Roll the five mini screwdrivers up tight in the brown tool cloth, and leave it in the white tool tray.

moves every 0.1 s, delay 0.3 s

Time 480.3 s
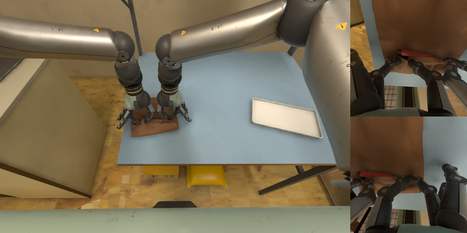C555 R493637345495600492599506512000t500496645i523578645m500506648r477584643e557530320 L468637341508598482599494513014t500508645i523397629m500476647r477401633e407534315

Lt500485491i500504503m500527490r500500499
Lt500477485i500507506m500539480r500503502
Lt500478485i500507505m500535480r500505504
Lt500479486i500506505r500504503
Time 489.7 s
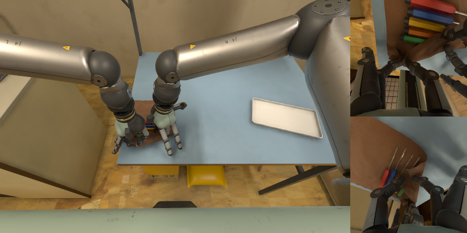C555 R484637329483599499557509418012t500484645i523602629m500514646r477603629e565537322 L466634314507599488599494512000t500500643i523416643m500484645r477414642e396532308

Rt500505500m500495500
Rt500505500m500495500
Rt500505500m500495500
Rt500505500m500494500
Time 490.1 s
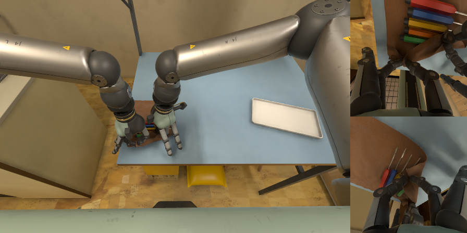C555 R484637328483599499557509418003t500489645i523602629m500510647r477603629e565537322 L466634314507599488599494512000t500500643i523416643m500484645r477414642e396532308

Rt500506499m500493499
Rt500507497m500489495r500499501
Rt500516492i500497503m500476486r500495504
Ri500493506m500476487r500494505
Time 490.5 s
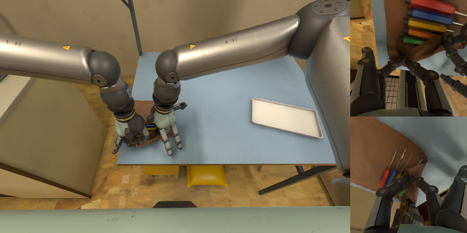C555 R484637328483599499557509418000t500493646i523602629m500506648r477603629e565537322 L466634314507599488599494512000t500500643i523416643m500484645r477414642e396532308

Rt500515493i500492506m500477488r500494505
R501499498i500493506r500494505
R501499497i500494505r500494505
R502499497i500493504r500493505
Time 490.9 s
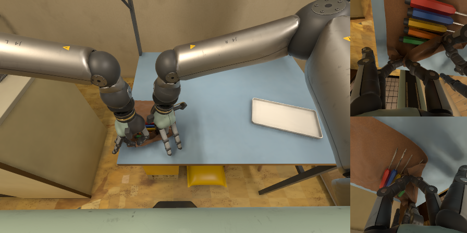C555 R484637328483599499557509418000t500494645i523600631m500506648r477599632e565537322 L466634314507599488599494512000t500500643i523416643m500484645r477414642e396532308

R502500497r500493504
R502500497i500497502r500493504
R502499497m500476487r500493504
R503499497t500515492m500475486r500493504
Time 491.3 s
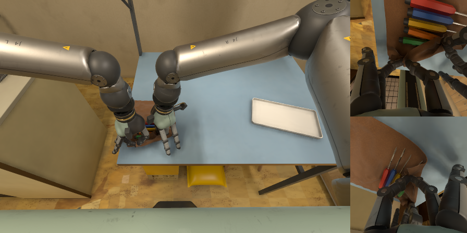C555 R484637328483599499557509418000t500494645i523594637m500506648r477594637e565537322 L466634314507599488599494512000t500500643i523416643m500484645r477414642e396532308

Rt500516492r500493504
R502500498m500474485
Rt500517491m500473484
Rm500472484
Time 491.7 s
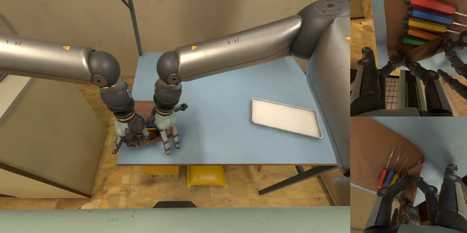C555 R485637327483599499557509418000t500494645i523586642m500506648r477584642e566537322 L466634314507599488599494512000t500500643i523416643m500484645r477414642e396532308

Rm500472483r500499500
Rt500518490m500471482
Rm500470482r500499500
Rt500519489m500470481r500499500
